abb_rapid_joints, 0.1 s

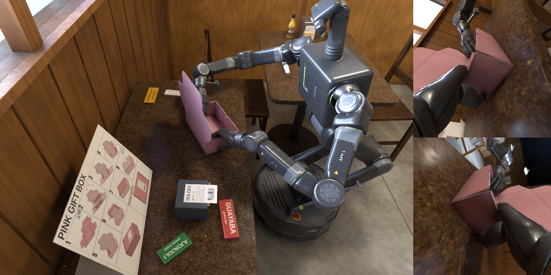R joints 63 42 -51 82 110 -61 -96, 583 -132 24, 44 36 -83, -30 92 24, 28, tips 15 25 124, 21 68 125, 4 68 125, -13 70 122, -27 72 109. L joints 54 49 -57 118 51 -39 -21, 520 92 25, 56 -12 -82, -21 94 -27, 6, tips 13 -38 122, 21 -57 123, 4 -59 124, -12 -61 121, -27 -65 110. Torso joints 172. Base. Camera 691 921 899, -10 -71 -70, -99 15 0
T_ROB_R: MoveAbsJ [63.3,41.6,-51.2,82.3,109.9,-60.7,-96.0], vmax, fine, tool0;
T_ROB_R: g_MoveTo 28.0;
T_ROB_R: Set_thumb [14.8,25.1,124.2];
T_ROB_R: Set_index [21.4,68.2,125.1];
T_ROB_R: Set_middle [4.0,68.1,124.8];
T_ROB_R: Set_ring [-12.9,69.6,121.8];
T_ROB_R: Set_little [-27.3,71.6,109.4];
T_ROB_L: MoveAbsJ [54.5,49.5,-56.8,117.6,51.3,-39.0,-21.3], vmax, fine, tool0;
T_ROB_L: g_MoveTo 5.7;
T_ROB_L: Set_thumb [13.1,-37.5,121.9];
T_ROB_L: Set_index [20.9,-57.1,123.2];
T_ROB_L: Set_middle [3.9,-59.4,123.7];
T_ROB_L: Set_ring [-12.5,-61.3,121.1];
T_ROB_L: Set_little [-27.3,-65.1,109.6];
Set_torso [171.9];
Set_base [0.0,0.0,0.0];

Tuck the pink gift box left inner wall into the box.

T_ROB_R: MoveAbsJ [62.8,41.7,-51.1,82.5,109.8,-60.2,-96.7], vmax, fine, tool0;
T_ROB_R: Set_thumb [14.9,25.0,124.2];
T_ROB_R: Set_index [21.4,68.4,125.2];
T_ROB_R: Set_middle [4.0,68.3,124.8];
T_ROB_R: Set_ring [-12.9,70.0,121.8];
T_ROB_R: Set_little [-27.5,72.1,109.4];
T_ROB_L: MoveAbsJ [54.0,48.4,-58.0,116.4,49.5,-39.3,-22.5], vmax, fine, tool0;
T_ROB_L: g_MoveTo 0.0;
T_ROB_L: Set_thumb [16.8,-48.8,118.1];
T_ROB_L: Set_index [20.3,-54.6,122.9];
T_ROB_L: Set_middle [3.9,-58.4,123.3];
T_ROB_L: Set_ring [-12.3,-60.3,120.5];
T_ROB_L: Set_little [-27.3,-63.0,109.5];
Set_torso [170.5];
